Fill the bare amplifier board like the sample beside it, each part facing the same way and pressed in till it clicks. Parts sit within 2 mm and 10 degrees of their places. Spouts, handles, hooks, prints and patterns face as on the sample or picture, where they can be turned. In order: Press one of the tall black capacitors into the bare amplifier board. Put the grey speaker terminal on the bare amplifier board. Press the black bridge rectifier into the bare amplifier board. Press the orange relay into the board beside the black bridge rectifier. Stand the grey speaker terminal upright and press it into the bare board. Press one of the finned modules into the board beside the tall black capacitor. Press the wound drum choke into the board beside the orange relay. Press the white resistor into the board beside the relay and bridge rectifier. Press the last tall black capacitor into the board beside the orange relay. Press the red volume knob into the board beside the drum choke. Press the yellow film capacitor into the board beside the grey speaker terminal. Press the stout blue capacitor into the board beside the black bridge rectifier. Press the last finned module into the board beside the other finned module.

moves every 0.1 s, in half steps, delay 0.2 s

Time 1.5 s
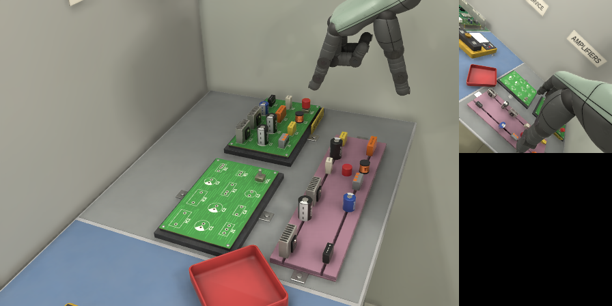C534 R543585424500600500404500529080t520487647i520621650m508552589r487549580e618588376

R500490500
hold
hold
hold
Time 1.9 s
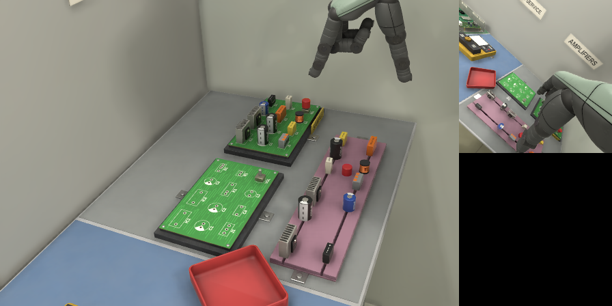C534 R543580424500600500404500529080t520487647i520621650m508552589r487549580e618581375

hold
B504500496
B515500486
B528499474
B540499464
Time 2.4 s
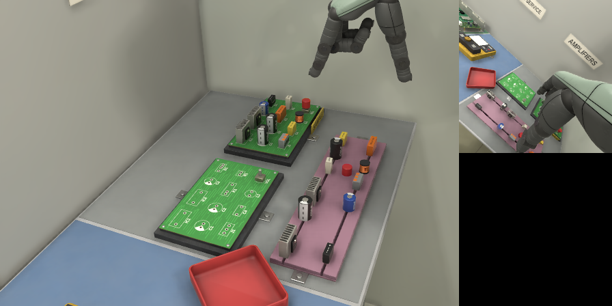C534 R543580424500600500404500529080t520487647i520621650m508552589r487549580e617582376

B546498459
R498502503 B548498456
B545498459
B537499467
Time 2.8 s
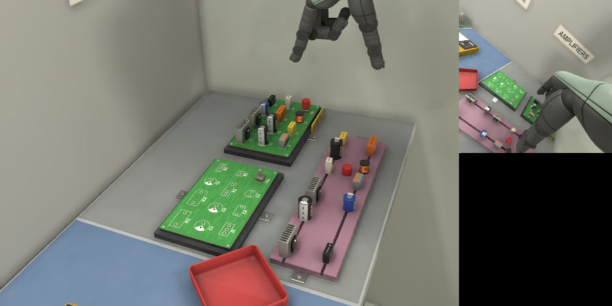C534 R536580441500600500408500539080t520487647i520621650m508552589r487549580e605582385

B525499477
R502498497 B512500489
R503496495
hold
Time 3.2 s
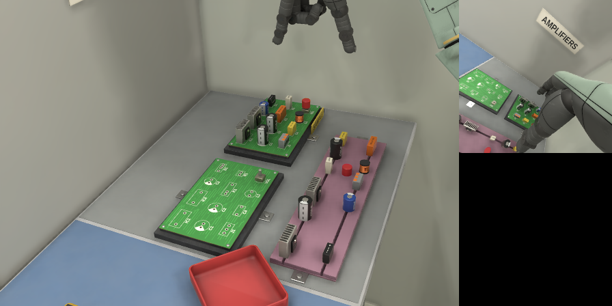C534 R530581459500600500412500548080t520487647i520621650m508552589r487549580e593582396

hold
hold
hold
hold
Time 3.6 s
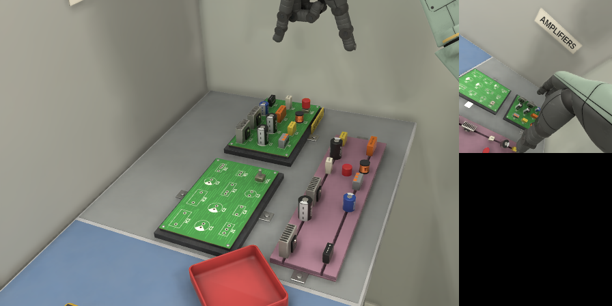C534 R531580459500600500413500548080t520487647i520621650m508552589r487549580e593582396

R501500498
hold
hold
R498504496500502500500t500501500i499500500
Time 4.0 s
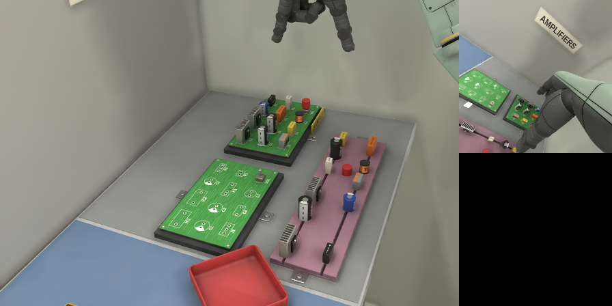C534 R531580459500600500413500548080t520487647i520621650m508552589r487549580e593582396

R497508486500508500500t500504501i500496500
R495522462500518500500t500507501i500493500
R492536439500528500500t500510501i500491500
R489544428500534500500t500511501i500491500
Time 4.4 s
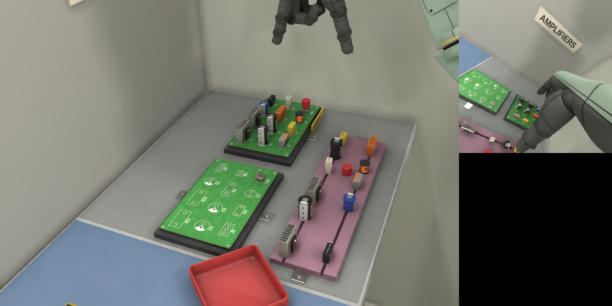C534 R530581458500600500414500551078t520488648i519619650m508552589r487549580e593582394

R487550425500534500500t500511500i500490500
R487556425500534500500t500511500i500489500
R487558427500534500500t500510500i500489500
R488560430500532500500t500510500i500489500
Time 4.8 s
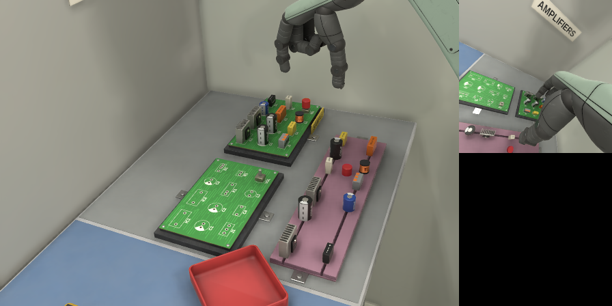C534 R528591443500600500429500570059t520501649i520607650m508552589r487549580e602585378

R488562430500530500500t500510500i500489500
R488568430499532502500t500509500i500489500
R489574433499534502500t500509500i500489500
R492568447499526502500t500510500i500494500
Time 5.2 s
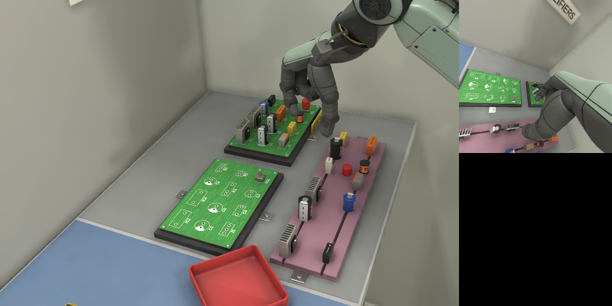C534 R526604427501600500449500586040t520514649i520593650m508552589r487549580e614585370

R495552469499516502500t500510500i500496500
R498534487498508499500t500501499i500495499r500500499
R498516496t500504499i501491499m500501498r500500497
R498506499t500502500i500499500m500501500r500500499
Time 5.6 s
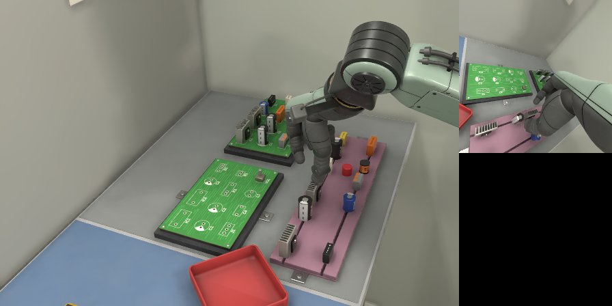C534 R524619415500600501467499594024t520525649i520584650m508552589r487549580e620584371

Rt500502500i500501500
Rt500502500i499504500r500500502
Rm500500501r500500501
hold
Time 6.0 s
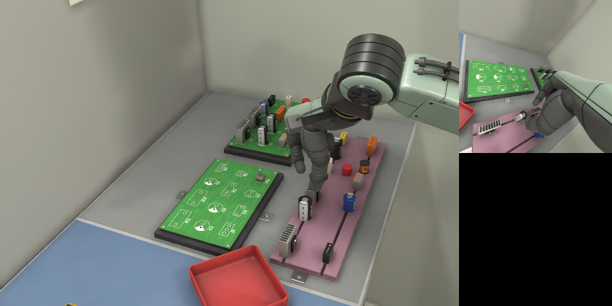C534 R524621415500600500468500595019t520528649i520580650m508553589r487548579e620584371

hold
Ri500501500
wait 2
R499504502500496500500
R499512502500494500500
R499530502499492502500
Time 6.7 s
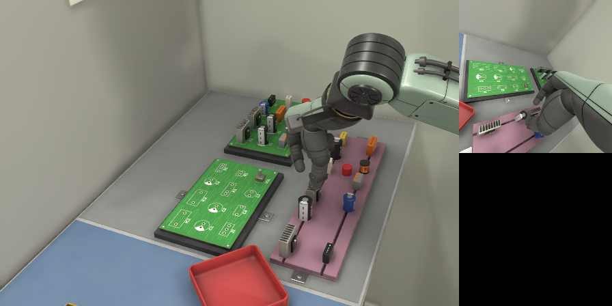C534 R524621415500600500467500594019t520529648i520583650m508553590r487548580e620584371

R497544501499488502500
R497550501
R500548500
R500534500
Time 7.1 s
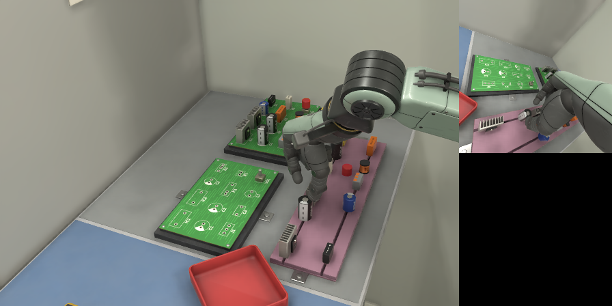C534 R523628415500600500460500592019t520529648i520583650m508553590r487548580e622584370

R500518500
hold
hold
hold
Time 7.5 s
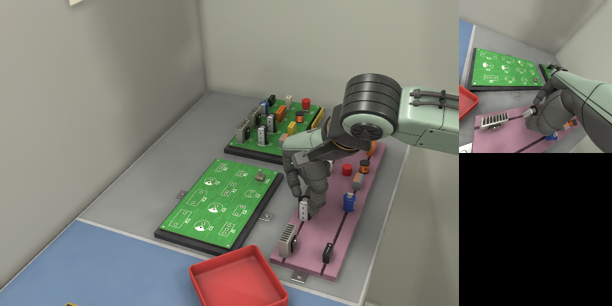C534 R523635415500600500460500592019t520529648i520583650m508553590r487548580e623584370

R500500500t500503500i500498500
Rt500504500i500496500
hold
Rt499504500i500496500
Ri500496500
Rt500503500
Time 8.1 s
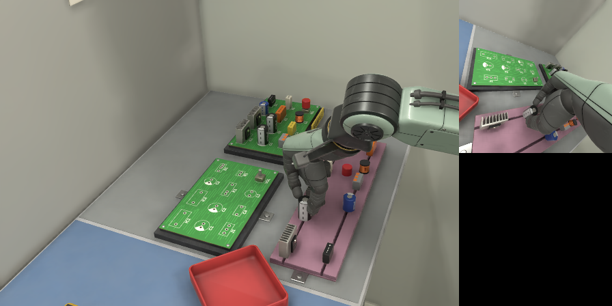C534 R523635415500600500460500592015t520532648i520580650m508553590r487548580e623584370

Rt500503500i500496500
Rt501500500i500499500
Rt501504499i501495499m500500499r500500499
Rt501509497i502491497m500499496r500500496
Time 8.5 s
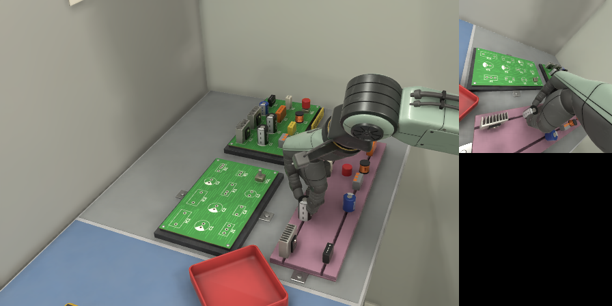C534 R523635415500600500460500592010t519535649i521576650m508553590r487548580e623584370

Rt501512497i502489497
Rm500500496r500500496
R500496500t500512497i501489497m500500496r500500497
R500492500m500500496r500500497
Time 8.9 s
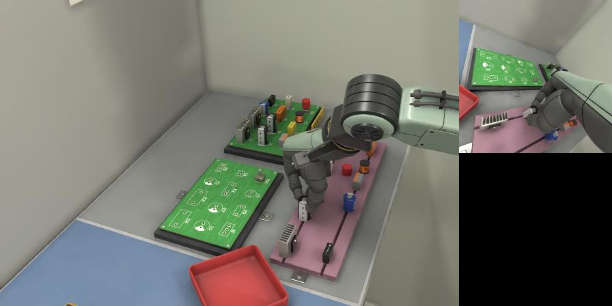C534 R523635415500600500460500592008t520536648i521575650m508552586r487549576e623584370

R494484499m500500496r500500497
R482474499m500500496r500501497
R460476497
R435486496501502498500m500500496r500501497
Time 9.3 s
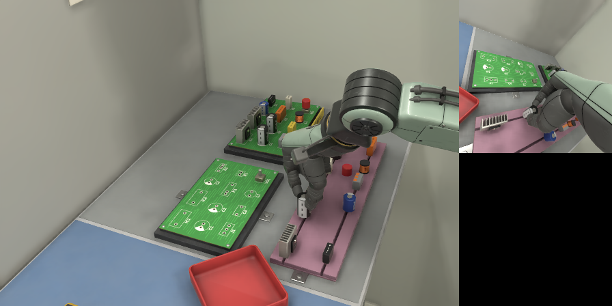C534 R522632415500600500460500592008t519537648i521575650m508552581r487549572e623584370

R413494494501504498500
R395498493500506500500m500501497r500501497
R388500492500506500500
R390498493500504500500
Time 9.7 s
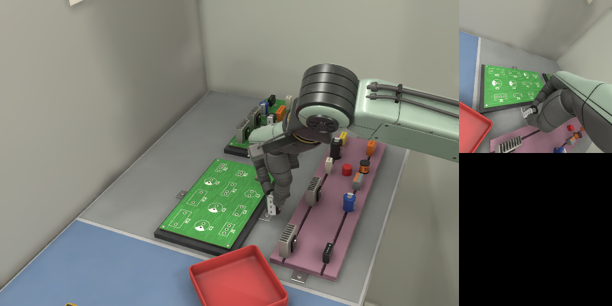C534 R507630414500600500462500593008t519537648i521575650m508552577r487550569e609585373

R405498492499504502500m500501500r499501499
R422498493499504502500
R448498497
R473498498
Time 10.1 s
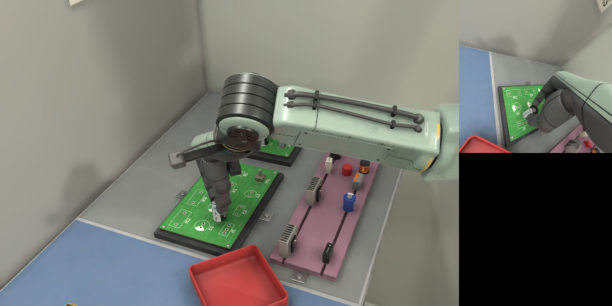C534 R484630411501600500466500594009t519537648i521575650m508554576r486551567e585583376

R491500499
hold
hold
hold
